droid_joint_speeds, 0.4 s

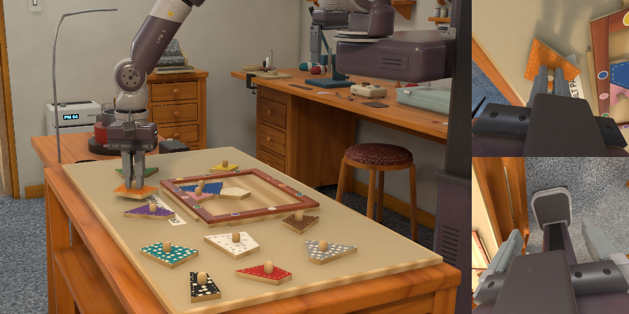R joints -29 19 15 118 0 28 29, 349 -26 1103, 0 0 -100, 0 -100 0, 94. L joints 62 70 16 60 0 34 -106, 293 622 888, 0 0 -100, -70 -72 0, 13. Torso joints 863. Base. Camera -833 1272 1281, 75 -61 -26, -63 -77 0

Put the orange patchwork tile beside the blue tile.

[0.00, 0.00, 0.00, 0.00, 0.00, 0.00, 0.00, 0.00, 0.05, -0.73, 0.37, 0.80, 0.01, -0.44, 0.43, 1.00, 0.000, 0.000, 0.000, 0.000]
